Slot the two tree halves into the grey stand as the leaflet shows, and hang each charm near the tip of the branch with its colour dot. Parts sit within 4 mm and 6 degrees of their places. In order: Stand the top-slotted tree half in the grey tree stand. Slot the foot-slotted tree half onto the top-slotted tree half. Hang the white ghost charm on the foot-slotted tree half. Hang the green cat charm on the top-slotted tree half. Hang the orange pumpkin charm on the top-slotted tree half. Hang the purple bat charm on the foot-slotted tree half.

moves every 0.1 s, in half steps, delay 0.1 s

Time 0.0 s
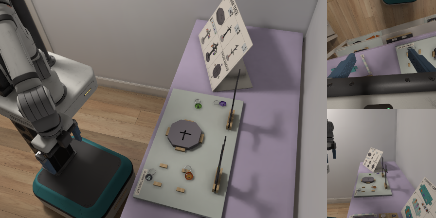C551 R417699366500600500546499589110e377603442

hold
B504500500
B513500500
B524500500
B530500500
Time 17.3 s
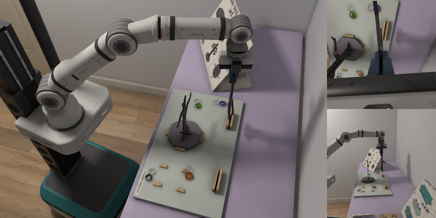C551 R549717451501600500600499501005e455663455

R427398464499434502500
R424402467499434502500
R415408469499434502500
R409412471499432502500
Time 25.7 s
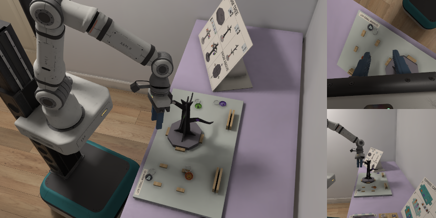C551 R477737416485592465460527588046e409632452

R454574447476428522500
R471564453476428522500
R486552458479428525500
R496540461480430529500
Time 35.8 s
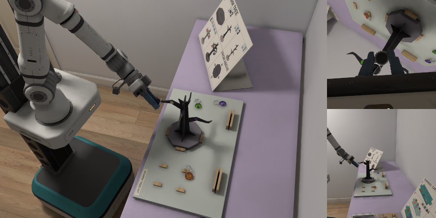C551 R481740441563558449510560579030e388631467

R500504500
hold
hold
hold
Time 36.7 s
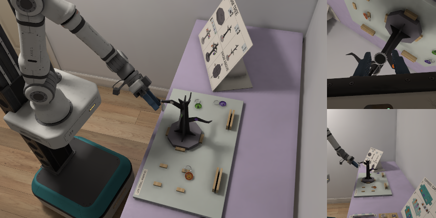C551 R481740441563558449510560579046e389631467

hold
R495496503
R486488510
R476472524503504499500
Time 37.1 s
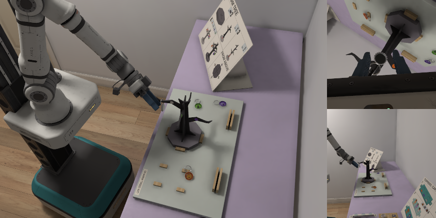C551 R481740441563558449510560579046e389631467

R470454543506512494500
R489464553514528488500
R527500555526550485500
R558544550533566488500
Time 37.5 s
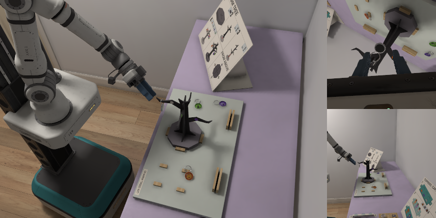C551 R476733449561558445521555581046e381629468

R568576545533572494500
R563588539532572498500
R566588538535568501500
R571574535540566500500
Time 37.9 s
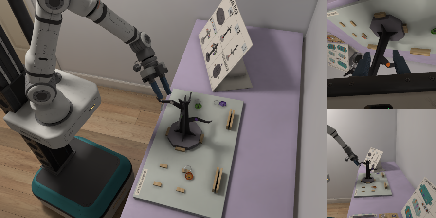C551 R489747459534569436563534570046e407638478

R574552536545566498500
R580534540546566494500
R587522544547566490500
R586526546547560490500
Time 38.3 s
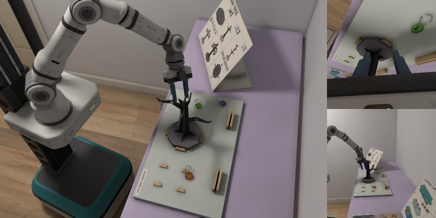C551 R505759467507587451591515538046e428652480

R580538540543550491500
R558544529532536491500
R529540514516518495500
R508526502
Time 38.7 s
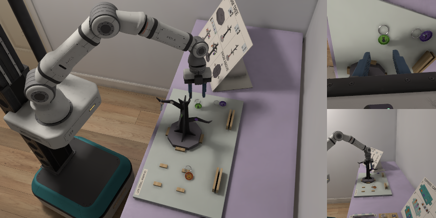C551 R522767475499597477600502504046e441665477

R500512500503500499500
hold
hold
hold
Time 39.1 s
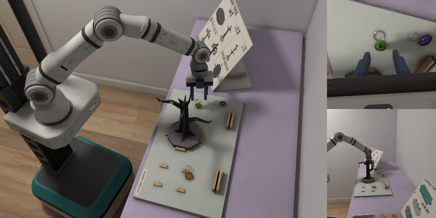C551 R523770475500598480600501502046e442667476

hold
hold
R498498499
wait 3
R500508500
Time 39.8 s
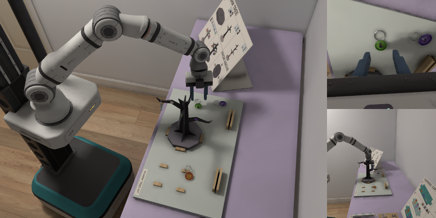C551 R522770475500598480600501502046e442666476

R498516499498498499500
R499528496
R497536495
R498538493
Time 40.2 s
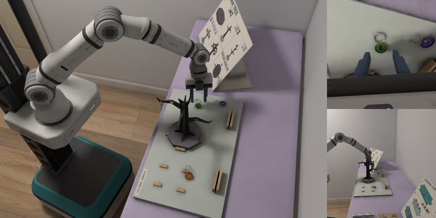C551 R522774475500598479600500503046e443667477

R500532494501500498495
R501520496
R501514498500500500500
hold
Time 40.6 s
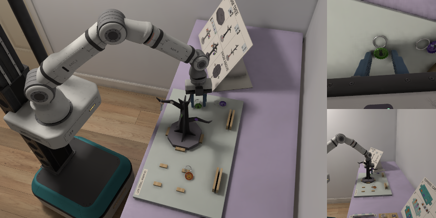C551 R522780474501598479600500503041e445670476

hold
hold
R500498500500500500481
hold
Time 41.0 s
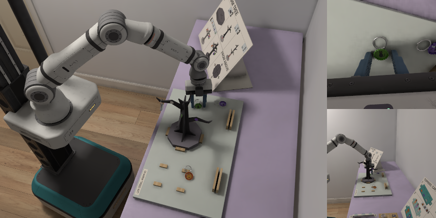C551 R522781474500598479600500503036e445671476

hold
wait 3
R500488500
R501470498502502501500
R505446491508514502500
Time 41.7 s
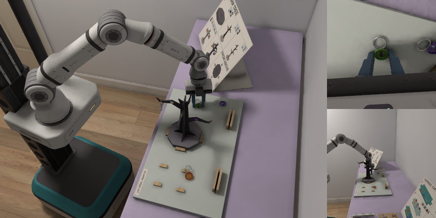C551 R522780474500598479600500503030e445670476

R510426480513530504500
R516416469524544510500
R518414464534552513500
R522418457541554511500
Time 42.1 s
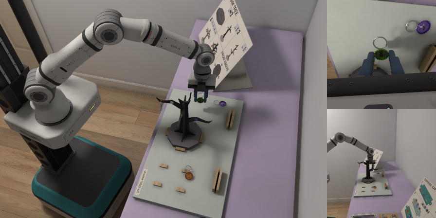C551 R524766470494599490599504483030e443667471

R523422455546550508500
R521426448547542504500
R522432438546536500500
R521442427545530496500
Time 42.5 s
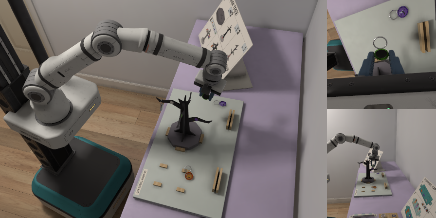C551 R529749460491597525586520454030e444668456

R518452418541526490500
R513464406536524484500
R508474397534522479500
R497486392529518476500
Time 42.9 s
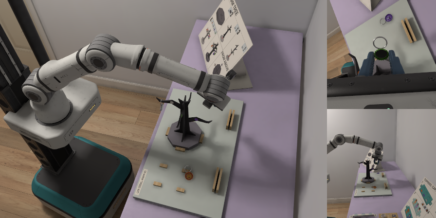C551 R532738443506585553578529445030e442669440

R487496389524516476500
R474504391521514475500
R463512394519510474500
R444512406519500473500
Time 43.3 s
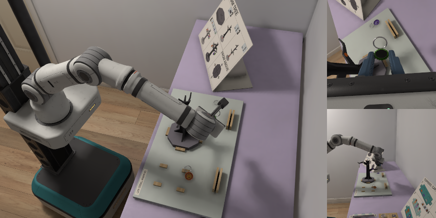C551 R529737419528570565576526440030e435669425

R426508422524490470500
R408498446531478464500
R396488469536468459500
R404482497537464457500
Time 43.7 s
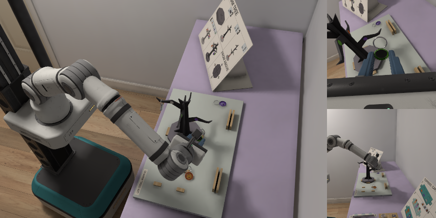C551 R514738402538550578584516449030e427670412

R423482517533468462500
R454492527522478476500
R480504529510488488500
R496508520504494495500
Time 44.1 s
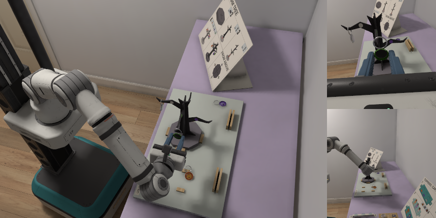C551 R497735404530522593595500469030e424673406

hold
hold
hold
R499504508497500501500
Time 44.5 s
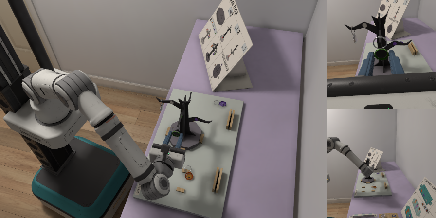C551 R497736406529520594596498471030e424673406

R500510515496500501500
R502514520496500501500
R506516521
R507516523
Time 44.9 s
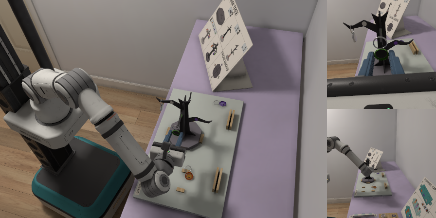C551 R497738409529522593596498471030e425672408

R505516523
R503514516
R503510509
R503506505
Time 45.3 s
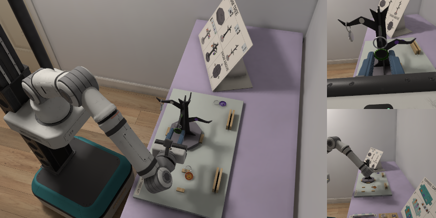C551 R499741413528522593596498471030e426672409

R499504502
R498504499
R500504500
hold
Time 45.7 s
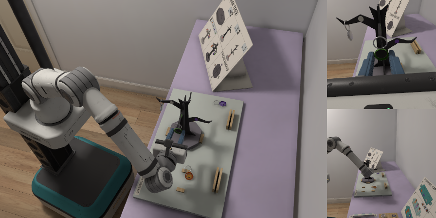C551 R499742414528522593596498471030e427673409

hold
hold
R500500500500500500516
hold
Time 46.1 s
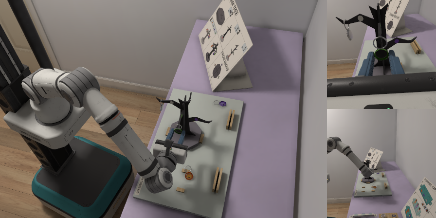C551 R499743414529522593596498471030e427673409

hold
hold
R497498495
R495496484
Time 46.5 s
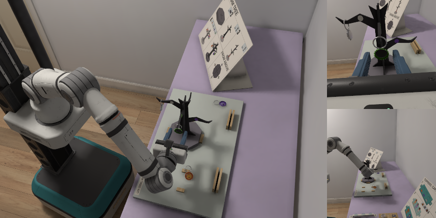C551 R499743414528522593596498471046e427673409

R489494461497500501500
R485496434491498503500
R487514429473492506500
R496544440449486509500
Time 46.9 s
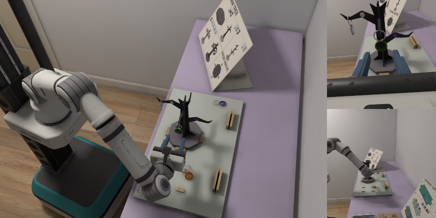C551 R496742404527528592596498472046e425675406

R510560457432482510500
R517560466425480505500
R526554464424480501500
R534546458423478497500
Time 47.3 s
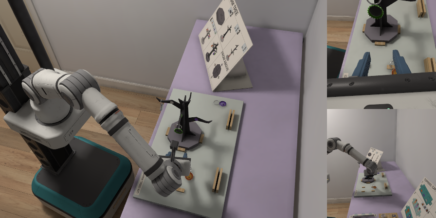C551 R498754394513569571599495487046e427674408

R539546458431478493500
R537554463442478490500
R529554476458484493500
R515542492478492497500
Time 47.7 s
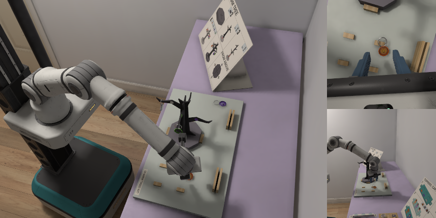C551 R506765386508593535599489505046e431672416

R506526502
R502512501
hold
hold
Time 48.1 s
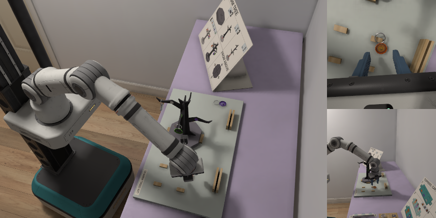C551 R507770385508595530599489508046e433674417

hold
R499506502498500499500
R501516504
R501528509
R501536511
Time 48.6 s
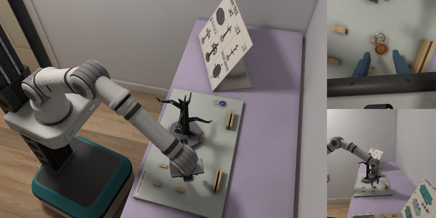C551 R507772386508595529599489508046e434674417

R501536509
R502532507500500500495
R501522504
R499512502
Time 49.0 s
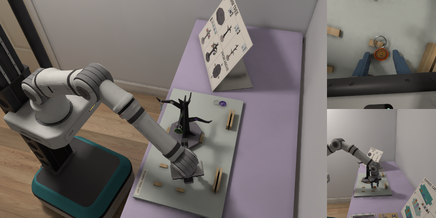C551 R508780388508595529599489508045e436677417

R499504502
hold
R499502502500500500481
hold
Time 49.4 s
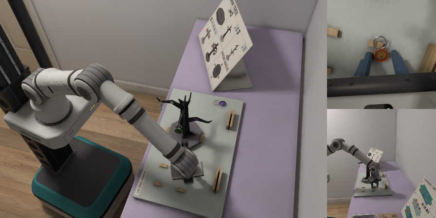C551 R507780388508595529599489508037e436677417

hold
hold
hold
R500502500
R500502500500500500490
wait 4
R499488497
R497472495500498500500
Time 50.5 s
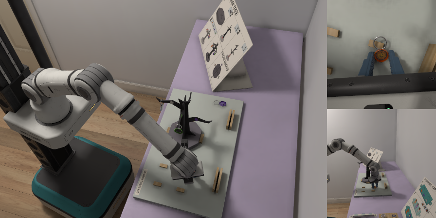C551 R507780388508595529599489508029e436677417

R499442496498492499500
R502420501493480502500
R508416519485458508500
R517424539477438512500
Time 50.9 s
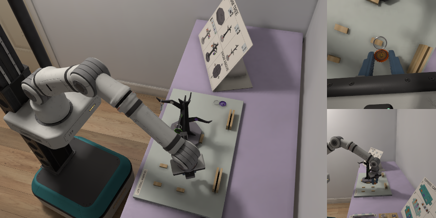C551 R508767388504596526598490519029e434673419

R522432549472428514500
R524436550471426518500
R525440552471428520500
R526444557472430523500
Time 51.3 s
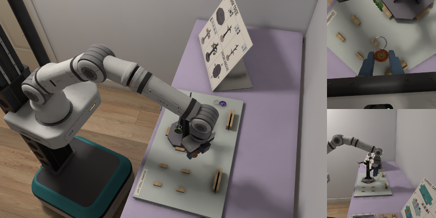C551 R512753398485599504575509566029e438670431

R527446561471430524500
R527452565471430526500
R528464572472432529500
R528474578474434529500
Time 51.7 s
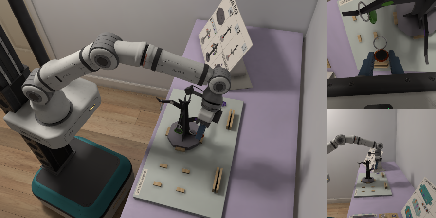C551 R519742411473592472529535589029e444671446

R524488583475438532500
R520500588476440534500
R518514590480442538500
R513524590481442540500
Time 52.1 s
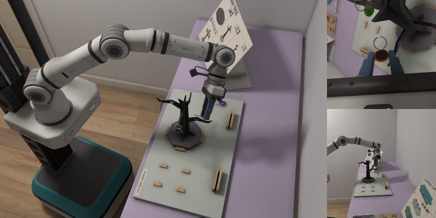C551 R524740429471578444477551583029e449675462

R505532590482444543500
R499536590481448546500
R494534586480452550500
R488530582476454555500
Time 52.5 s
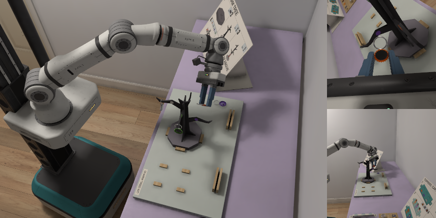C551 R525747448475560424432545558029e452682478

R480516577472460560500
R473500571467468563500
R465490550467482559500
R458484526470494549500
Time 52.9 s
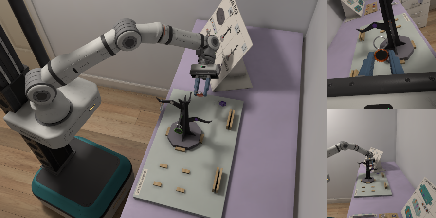C551 R521750464477532408406515530029e453691492

R461490502478502531500
R472496489487506515500
R485502487
R495502494499502502500
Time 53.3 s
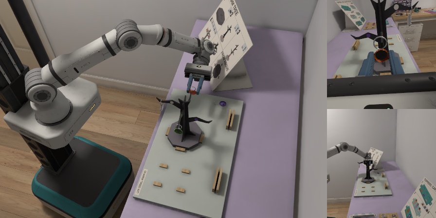C551 R514748465471514405404500530029e453695495

R498500499
hold
hold
R495504494503508499500
R494510487506512500500
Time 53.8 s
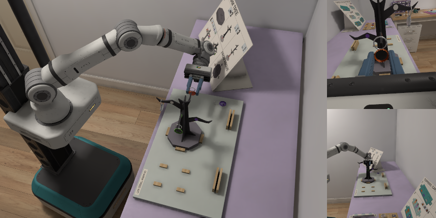C551 R514748464470514406405499530029e453695495

R494516479504510501500
R493518477502504501500
R494518479
R495514482
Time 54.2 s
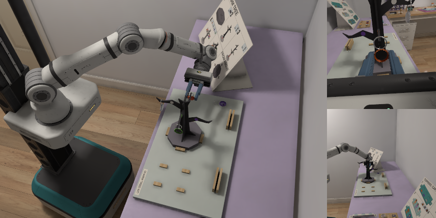C551 R512752460464517408407498536029e455696492

R496512486
R497510491
R497506495
R499504497
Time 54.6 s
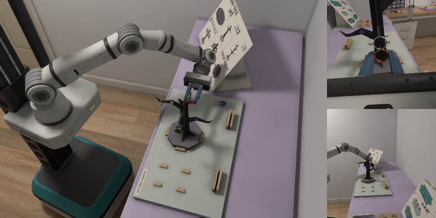C551 R511754458464517408407498536029e455696491

R500504500
R500504500
hold
hold
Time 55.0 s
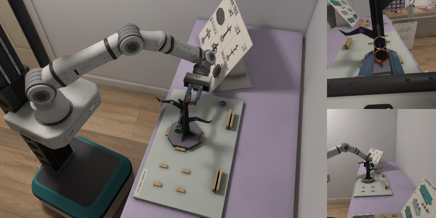C551 R511755457464517408407498536029e455696491

hold
R500500500500500500517
hold
hold
hold
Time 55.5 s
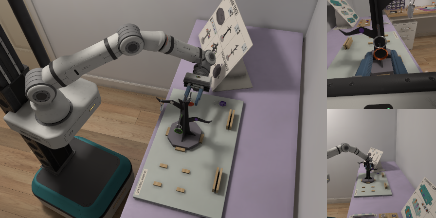C551 R511755457464517408407498536042e455697491

R502498507
R507496519
R523498534503496499500
R547506551509486497500
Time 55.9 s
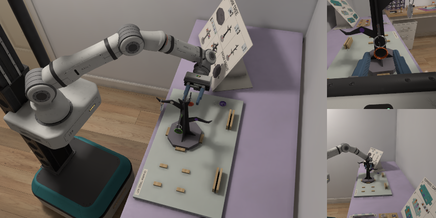C551 R512755459464517408407498536046e455697492

R575514549519470500500
R601518532532450504500
R607518513539434510500
R597512506538428512500
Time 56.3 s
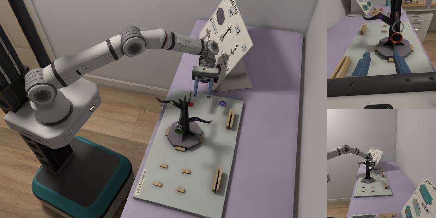C551 R527758467484530406401495515046e455702496

R578510506538426514500
R558510510535426515500
R536510520533424515500
R517514533534424513500
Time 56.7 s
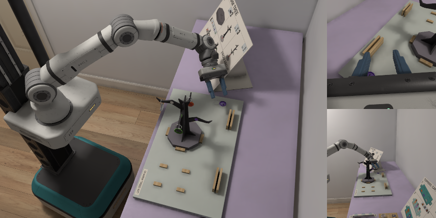C551 R545760468526554420408488462046e450684492

R500522540532428512500
R489538541529436509500
R488544532523452507500
R493540515513474504500
